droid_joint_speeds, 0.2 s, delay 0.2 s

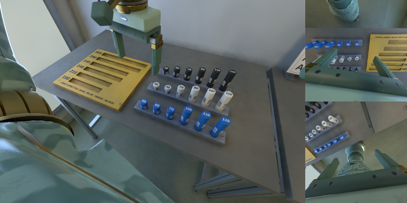R joints 138 29 -93 101 -95 122 -148, 400 -99 354, 0 0 -100, 0 -100 0, 110. L joints 150 61 -115 128 158 -113 99, 355 262 266, 0 0 -100, 0 100 0, 110. Torso joints 292. Base. Head 38 52. Camera 145 47 470, 49 38 -79, 61 -79 0

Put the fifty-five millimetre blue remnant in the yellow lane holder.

[-0.01, -0.05, -0.01, -0.05, -0.01, 0.00, -0.01, 0.00, -0.02, 0.04, -0.01, -0.02, -0.02, -0.02, -0.04, 0.00, 0.000, 0.001, 0.007, -0.01, 0.00, 0.00]
